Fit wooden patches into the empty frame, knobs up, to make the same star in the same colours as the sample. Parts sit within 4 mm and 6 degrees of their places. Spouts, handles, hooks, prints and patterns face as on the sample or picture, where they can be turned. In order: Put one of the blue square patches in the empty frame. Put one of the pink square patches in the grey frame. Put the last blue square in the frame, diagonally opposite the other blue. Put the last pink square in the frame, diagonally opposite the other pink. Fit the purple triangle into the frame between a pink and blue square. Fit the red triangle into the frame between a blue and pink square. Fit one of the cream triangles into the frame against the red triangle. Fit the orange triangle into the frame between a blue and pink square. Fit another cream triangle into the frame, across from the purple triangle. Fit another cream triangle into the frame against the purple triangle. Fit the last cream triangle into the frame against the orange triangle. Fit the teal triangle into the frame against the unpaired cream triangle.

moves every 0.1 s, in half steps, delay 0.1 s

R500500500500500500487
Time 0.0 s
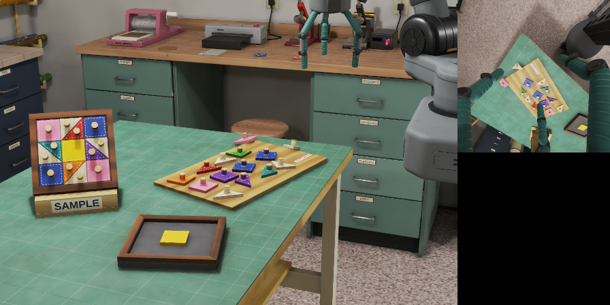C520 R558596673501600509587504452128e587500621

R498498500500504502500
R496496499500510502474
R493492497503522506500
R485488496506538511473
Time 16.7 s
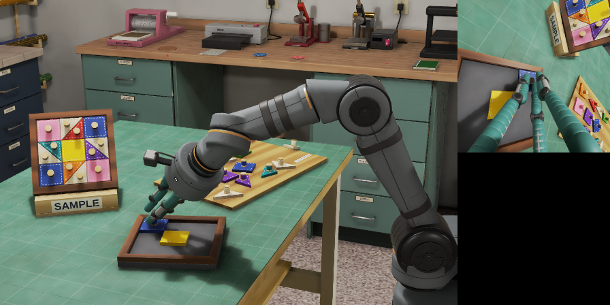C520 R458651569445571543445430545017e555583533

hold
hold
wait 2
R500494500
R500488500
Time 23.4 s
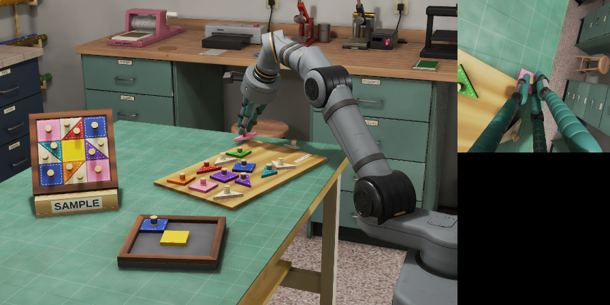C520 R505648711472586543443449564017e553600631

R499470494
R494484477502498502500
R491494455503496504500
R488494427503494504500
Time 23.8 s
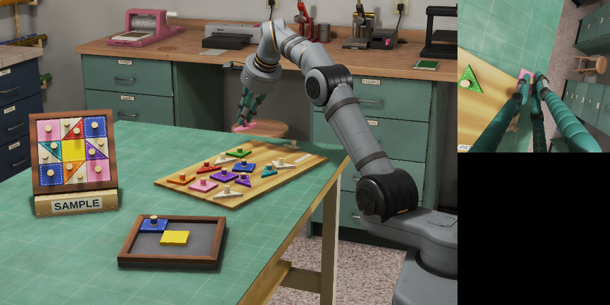C520 R504643708471585544443448563016e554596625

R487496409504492501500
R485498397504492501500
R485500393503492504500
R487502393501492504500
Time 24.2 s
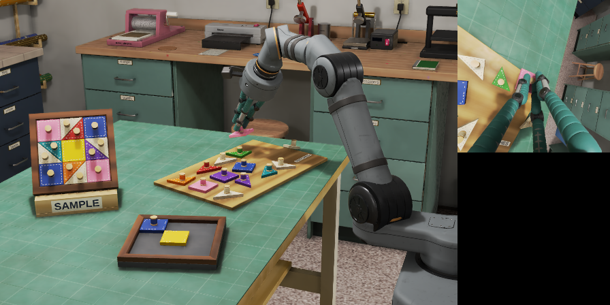C520 R501642688465582545441443558016e557585601

R487502395500492502500
R485500395500492502500
R483500395501490504500
R485500395503490504500
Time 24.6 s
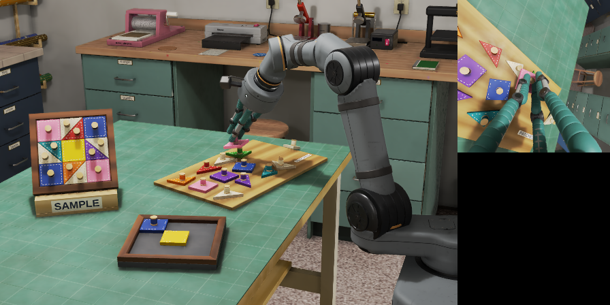C520 R498642664459580544440440553016e561579581

R485500395503492504500
R483498393501492504500
R483498395501490504500
R485500395501490504500
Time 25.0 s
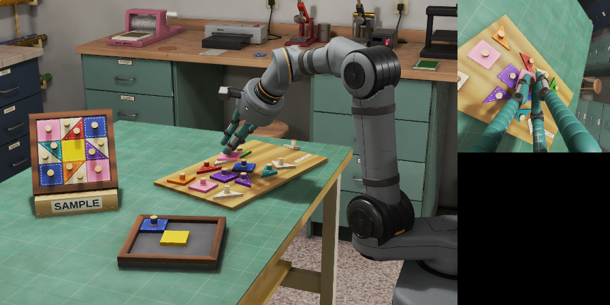C520 R495641641453577543439436547016e568577563

R485500395501490504500
R483498395501490504500
R483500395501492504500
R483500395501492506500
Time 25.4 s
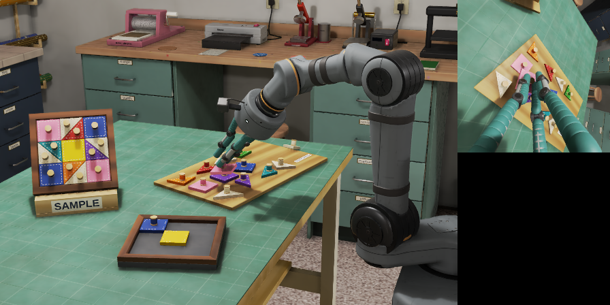C520 R491641618447575541438434541016e575577549

R485498395503490506500
R485498395501490504500
R483500395501490504500
R483500395501490506500
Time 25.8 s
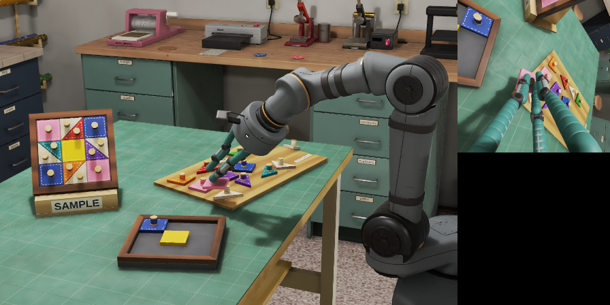C520 R488641595442572538438430536016e582577538

R485500397501492506500
R487504405501492506500
R487508419501492504500
R491508445499494504500
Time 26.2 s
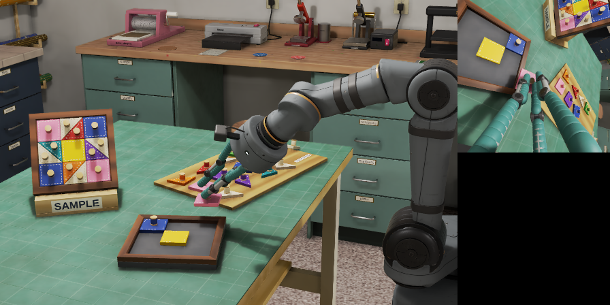C520 R485641574436568535439427531016e587577531

R494508464
R497508484
R499508496
R500506500
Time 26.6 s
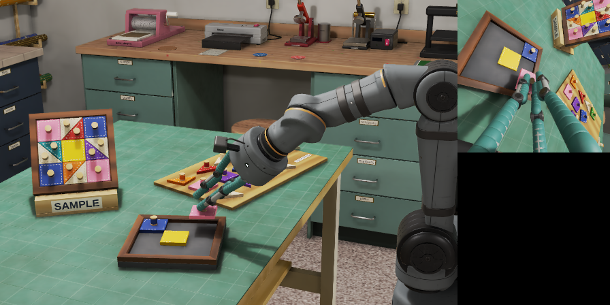C520 R484643567434568533439426530016e588577530

hold
hold
R498506500
R498514500500498498500
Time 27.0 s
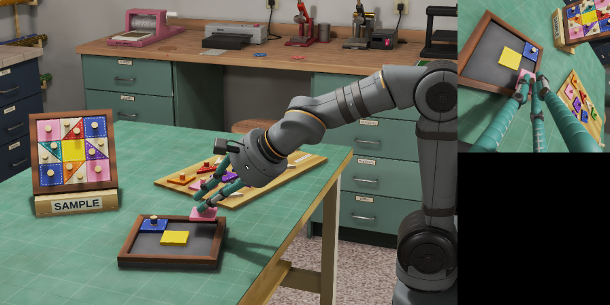C520 R484644567434568533439427530016e587577530

R500520500
R500522500
R500520500
R500518500
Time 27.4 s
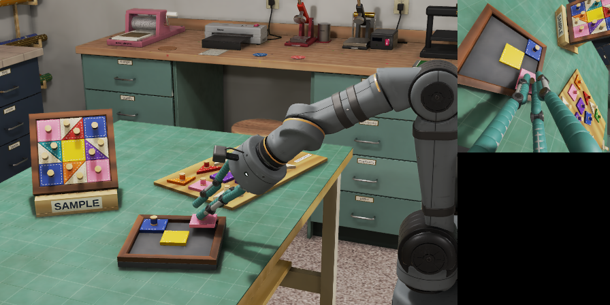C520 R484648567435568533439427530016e585577530

R502514500
R502510502
R502508502
R500506502
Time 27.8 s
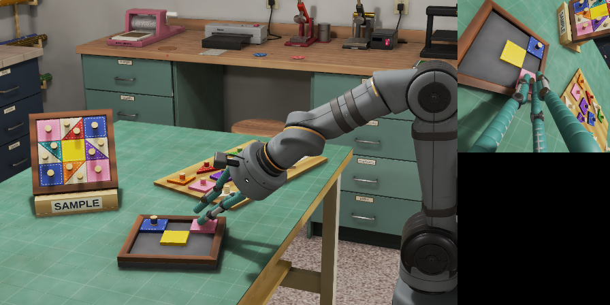C520 R484651567435568533439427530016e584577530

R500504500
hold
hold
R500502500500500498510
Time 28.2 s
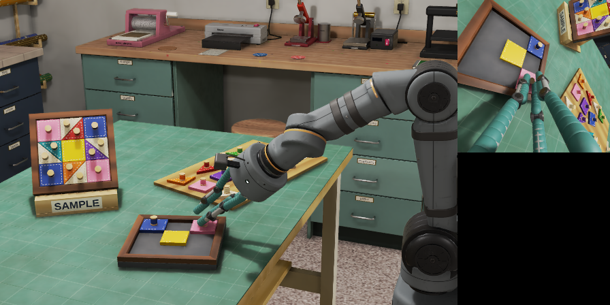C520 R484651567434568533439427530015e584577530

R500502500500500498507
hold
hold
hold
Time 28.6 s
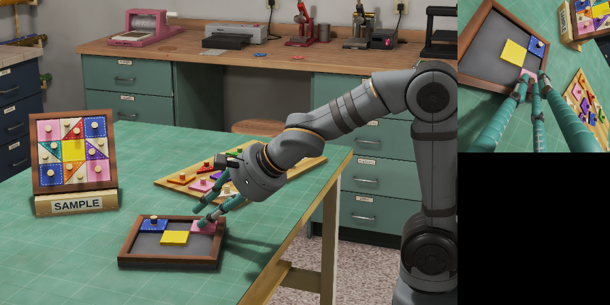C520 R484651567435569532438427530023e584577530

hold
R500494500
R500488500
R500480502
R503474506
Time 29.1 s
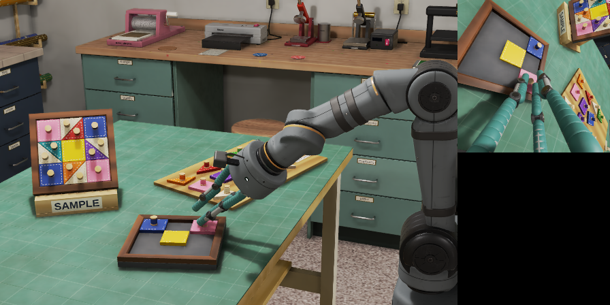C520 R484649567435569533438427530023e585577530

R508474523
R516478546500500500504
R524488571e506502511
R530494588e498502512
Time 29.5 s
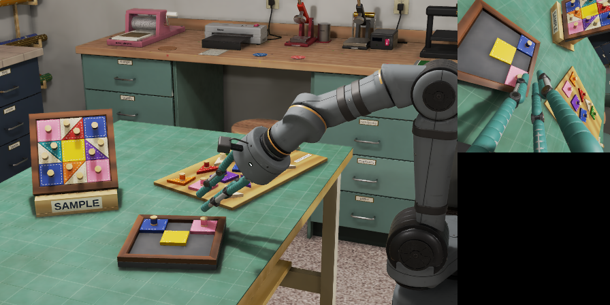C520 R488645577435569532438427530027e588577532

R534496598500498498500e491504518
R535498602e481504521
R534500600e472502525
R536498600500500498500e462498530
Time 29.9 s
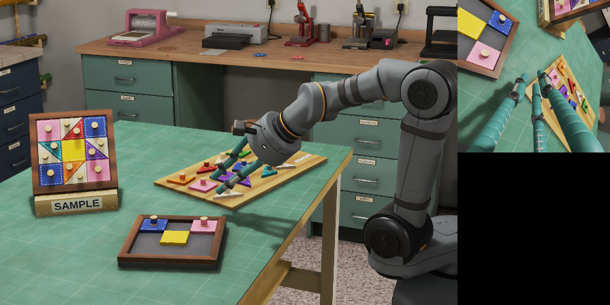C520 R494644596435569531438428531027e586577535

R537498601e456496540
R535500602500498498500e455496550
R535500602e459496561
R536500600
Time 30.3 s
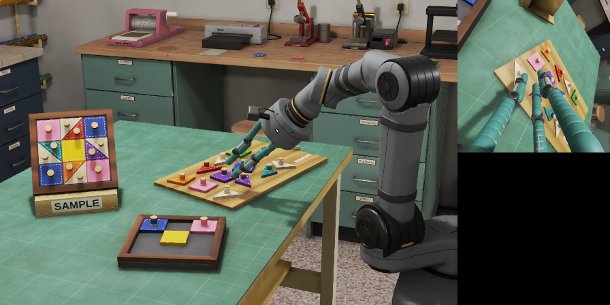C520 R502644621436571530437429531027e575577548

R536500600502500498500
R534502600
R527504591500500498500
R521504578
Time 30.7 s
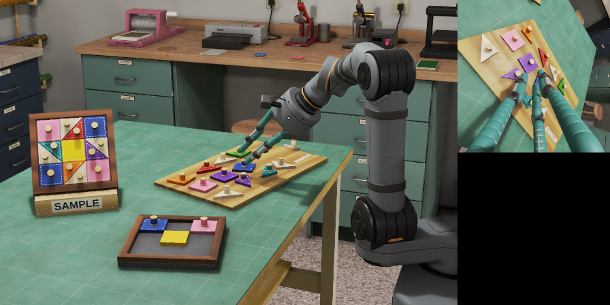C520 R509644642437572529436430531027e570577565

R511506557500500500500
R504508536
R497508517
R495504507
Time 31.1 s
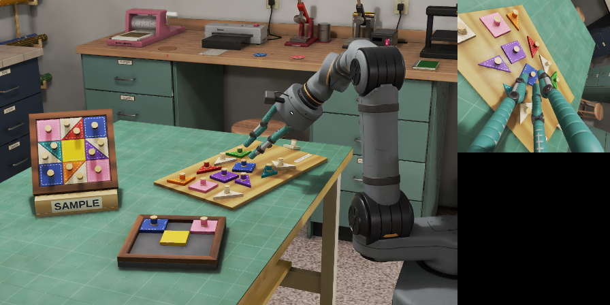C520 R511645651437572529435430531027e569578573

R496502503
hold
hold
hold
R494506501
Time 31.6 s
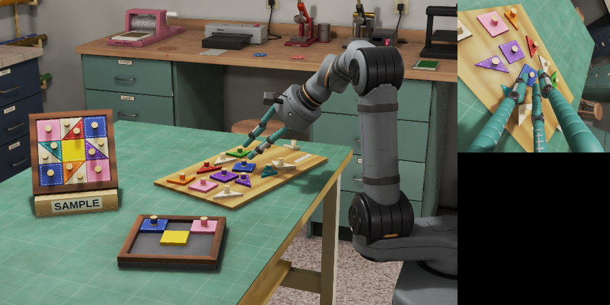C520 R510646651437572529436430531027e569578574

R488514504
R483518507
R481518509
R483518507
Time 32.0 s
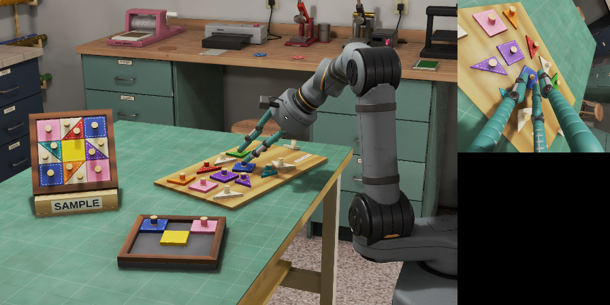C520 R507649653437572529435430531027e568579577

R487516506
R490510504
R494504503
hold
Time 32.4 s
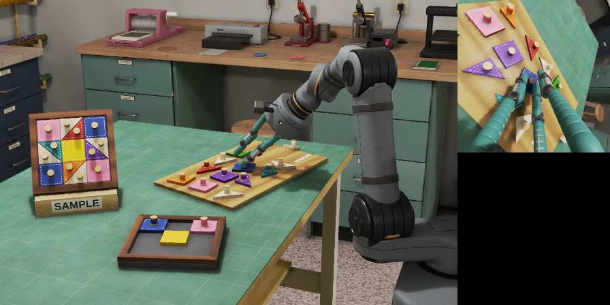C520 R504652654437572529435430531027e566580579

R500500500
R500502500502500500489
hold
R500500500500500500500
hold
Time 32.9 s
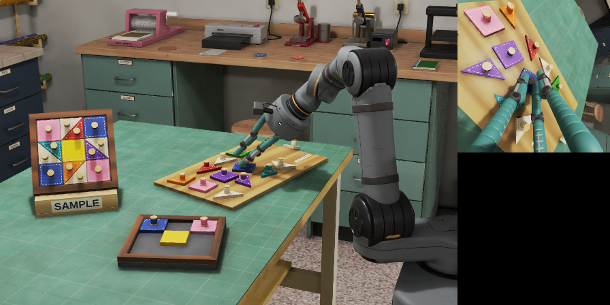C520 R504652654437571530435430530018e566580579

hold
hold
R500494500500500500483
R500484500
R500472498
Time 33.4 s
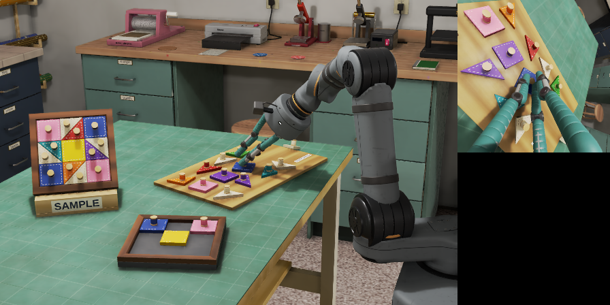C520 R504651654437571530435430531017e567580578

R499466494
R494466477
R490472453500498502500
R484484424500496500500
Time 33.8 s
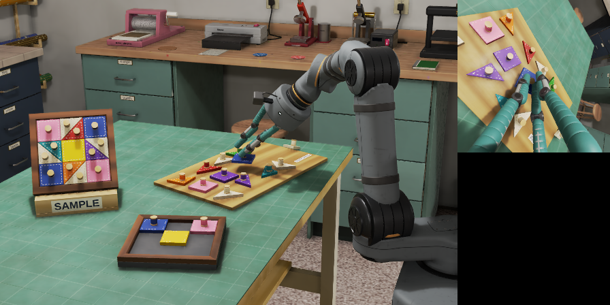C520 R504645652437571530436430531016e567579575

R481494406500496500500
R478498398500496500500
R477498394
R477498392498496498500
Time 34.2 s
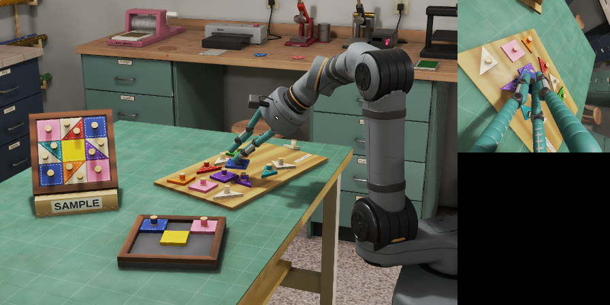C520 R499642629435571528435429528016e572577554

R479498392500494498500
R477498392
R477498392498496500500
R477498392498494500500
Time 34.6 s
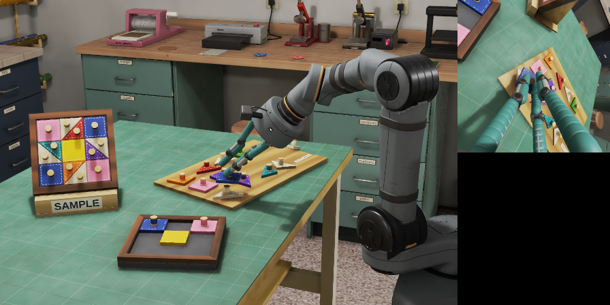C520 R495642606435571527434429527016e579577540

R479500392e533500452
R479498392500496500500e531498456
R478496390500496500500
R477498392500496500500
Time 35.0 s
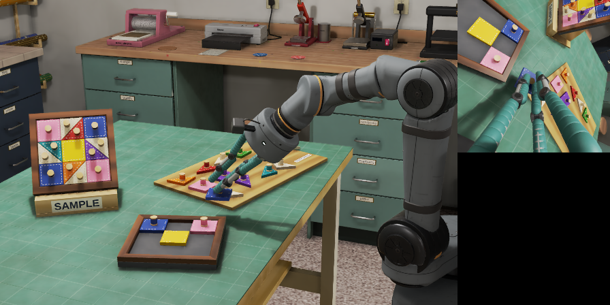C520 R490642582434571524433430524016e587577531

R475500393498496500500
R476498388498496500500
R479500392498496500500
R480504404
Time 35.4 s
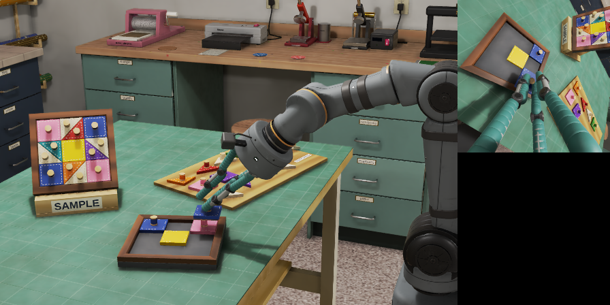C520 R486642561434571522432430523016e590577528

R483506418500498500500
R489508443500498500500
R492508465
R495508485498498500500
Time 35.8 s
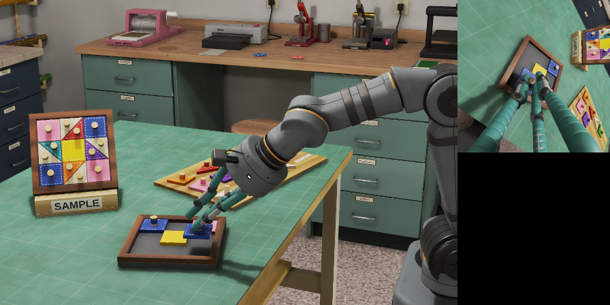C520 R482643543433571521432430521016e589577524

R499506494
R500506500
hold
hold
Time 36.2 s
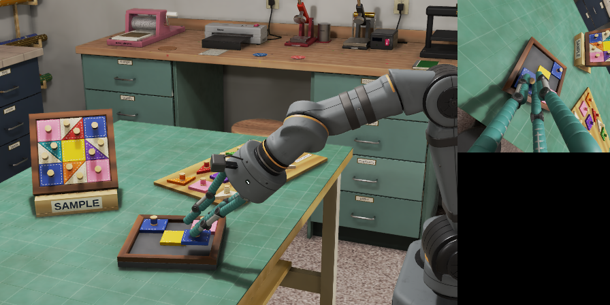C520 R482644541433571520432430521016e588577524

hold
R502506502
R502514502
R500518500500502502500
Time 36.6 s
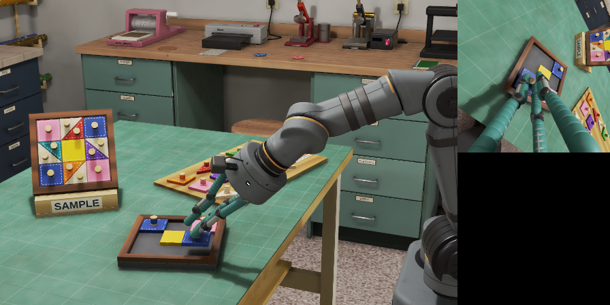C520 R482646542433571520432430521016e588577524

R500520500
R500520500
R500516500
R502514500
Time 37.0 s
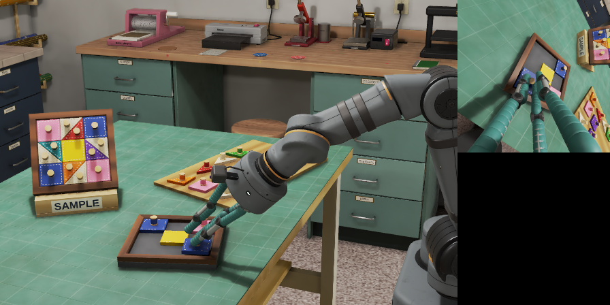C520 R482650542433571521433429522016e587578524

R502512500
R502508498
R500504498
R500502500
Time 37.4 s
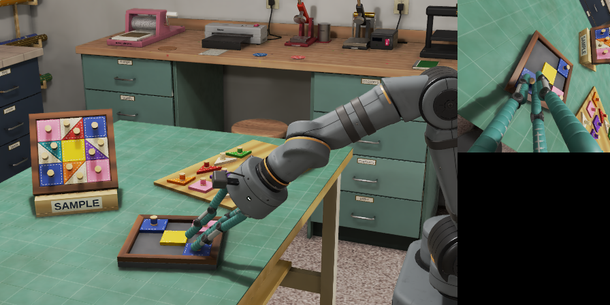C520 R482651541433571521433429522016e587578524

hold
hold
R500502500500500500510
R500502500500500500506
hold
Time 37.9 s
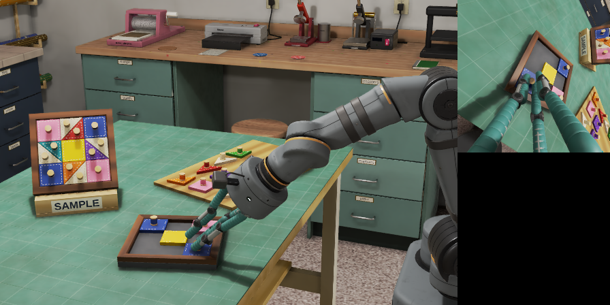C520 R482652541433571521433429521018e587578524

R500500500
hold
hold
R500494500
R500488500
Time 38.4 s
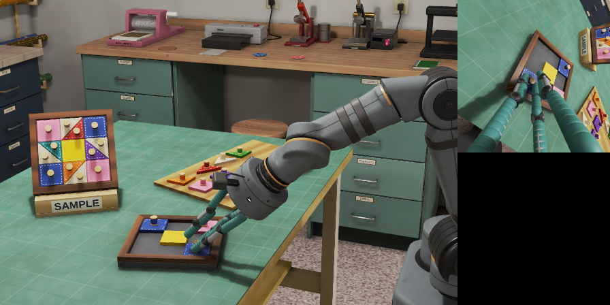C520 R483652541433571521433429522022e587578524

R500480502
R501474506
R502474524
R504478548500502500504
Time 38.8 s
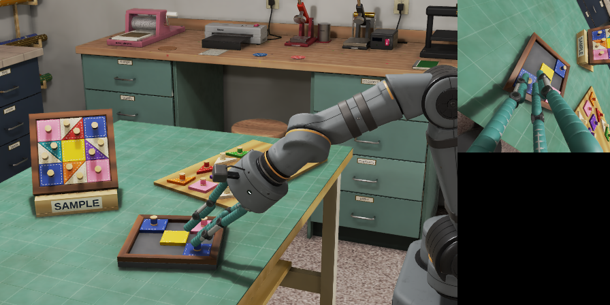C520 R483647542433571521433429521022e589577525

R504488576500504500500
R507494596500506500500
R509496608500506500500
R510498612500506500500
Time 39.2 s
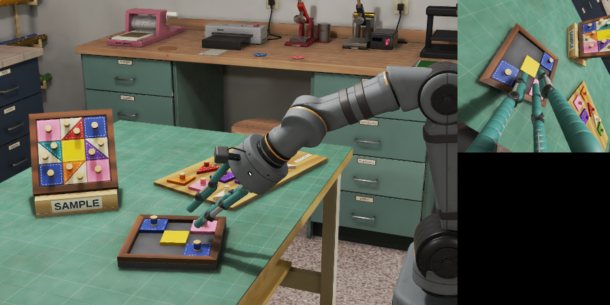C520 R484644560433571523433429524026e587577529

R510498612500506500500
R510498612500506498500
R510498610502504498500
R510498610502504500500
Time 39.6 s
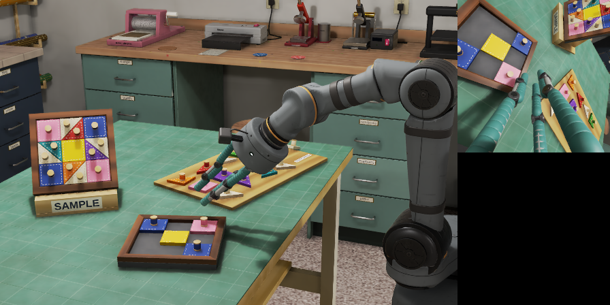C520 R486644581435571526434430527026e583577534

R510498610500506500500
R507500608500506500500
R504504599502504500500
R502504587502504502500
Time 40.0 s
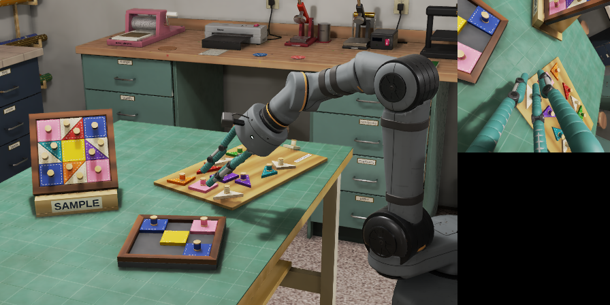C520 R487644608436571528435430530026e573577548

R500506563
R496508539500502500500
R495506519
R495506507
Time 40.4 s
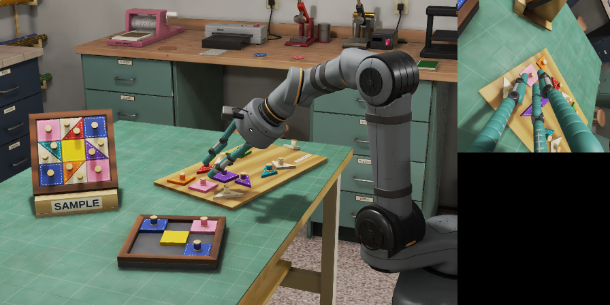C520 R487645620436571529436430531026e569577555

R496504503
hold
hold
hold
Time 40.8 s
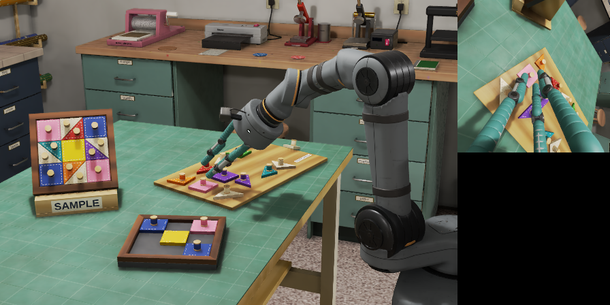C520 R486646621436571530436430531026e569577555

R494506501
R488512504500502502500
R483516507
R481518507502500500500
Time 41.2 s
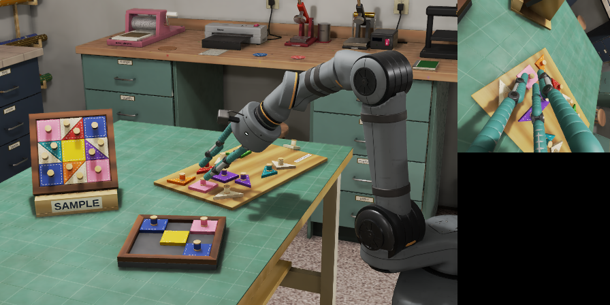C520 R484648622436571530437429531026e567577557

R483518507
R487516506
R490510504
R494504503e492506499
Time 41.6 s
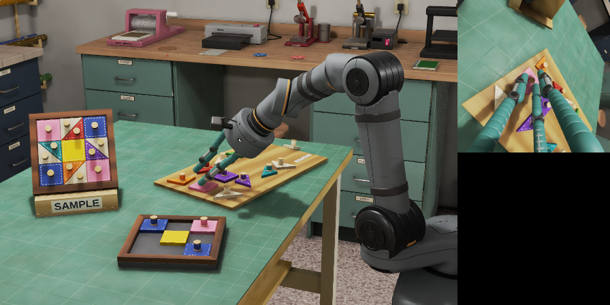C520 R481652623436571530436429531026e564578560

hold
R500500500
hold
R500502502500502500489
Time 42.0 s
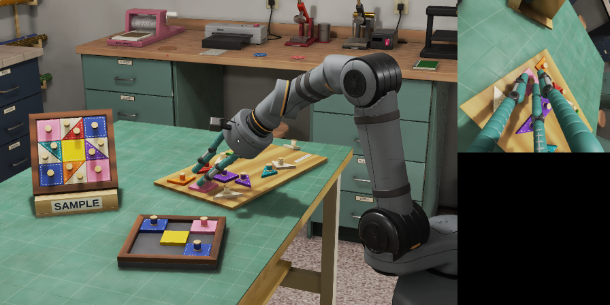C520 R480652623436571530436429531026e563579559

R500500500
R500500500500500500500
hold
R500500500
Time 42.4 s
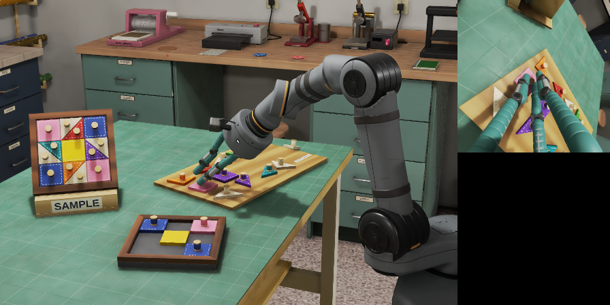C520 R480652623436571531436429531017e563579559

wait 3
R500494500500500500483
R500484500
R500472498
R499466494500498500500
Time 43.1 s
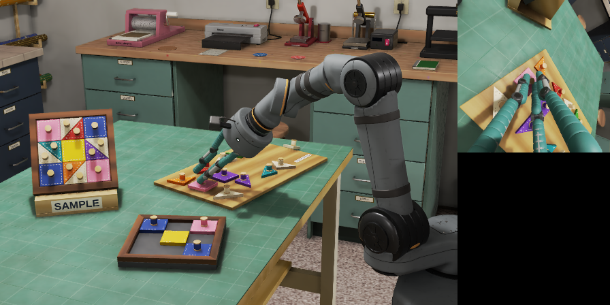C520 R480650623436571531436429531017e564578558

R493466479500496500500
R485472458500492500500
R479482432500488500500
R474492415500484500500
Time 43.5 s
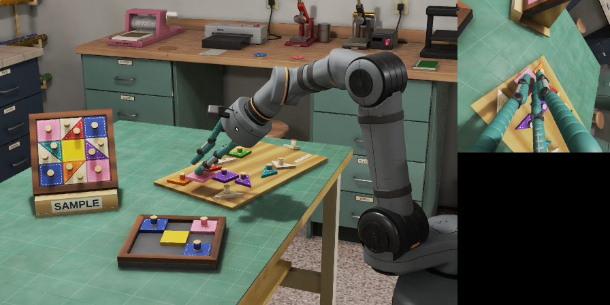C520 R478643617435571528435429528016e566578554

R471498405500482500500
R470498403500482500500
R470498402500480500500
R470498402498480500500
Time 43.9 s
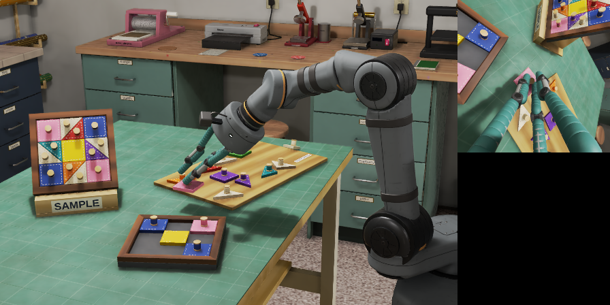C520 R472642596432571520432429519016e569577547

R470498402498480500500
R470496403500482500500
R468496402500482500500
R468498402500480500500
